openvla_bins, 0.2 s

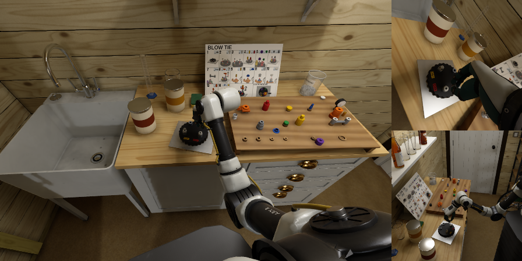R 22 -25 739, 0 65 76, -59 -61 53, 3, tips 15 35 124, 24 54 125, 6 54 125, -10 43 56, -22 41 51. Base. Head -21 48. Camera 1548, 0 -67 -75

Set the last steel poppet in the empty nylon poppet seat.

128 138 131 129 128 128 0 128 128 128 128 128 128 128 128 128 128 128 128 128 128 128 128 128 128 128 128
